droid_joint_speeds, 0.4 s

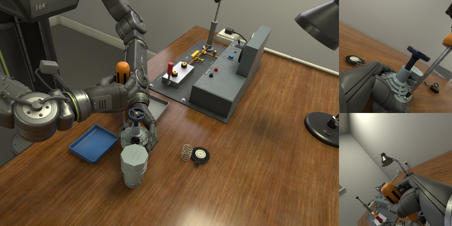R joints 93 59 -114 78 16 54 151, 560 -208 244, -31 94 -13, 95 32 5, 12, tips 13 27 104, 20 52 105, 5 51 105, -8 34 51, -18 33 46. L joints 50 -3 -70 58 -1 -12 126, 601 -223 70, 8 -95 -31, -100 -8 -1, 71, tips 11 1 104, 18 -86 105, 4 -79 107, -11 -77 103, -23 -77 90. Torso joints 637. Camera 840 -581 566, -29 69 -67, 87 49 12

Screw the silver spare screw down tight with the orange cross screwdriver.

[-0.43, 0.39, 0.55, 0.78, 0.72, -1.18, -0.78, 1.00, 0.000, 0.000, 0.000, 0.000, -0.003, -0.002, 0.000, 0.000, 0.000, 0.000, 0.001, -0.005, -0.001, 0.003, -0.006, 0.00, 0.00, 0.00, 0.00, 0.00, 0.00, 0.00, 0.30, 0.003, 0.000, 0.000, 0.000, 0.000, 0.000, -0.002, 0.000, -0.002, 0.000, 0.000, 0.000, 0.000, 0.000, 0.000, 0.000]
